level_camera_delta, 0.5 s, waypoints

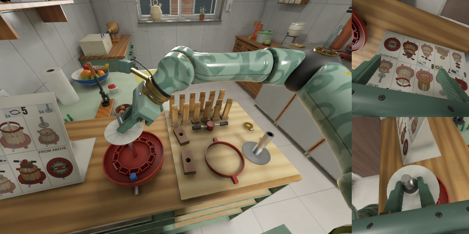R -145 257 245, -73 67 -15, -21 0 98, 27. L -422 178 104, -5 99 16, -96 0 -27, 110. Base. Head -16 43. Camera 1321, 0 69 73, 100 0 0

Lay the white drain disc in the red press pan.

R500592500500501500490 L500500500 B500500500
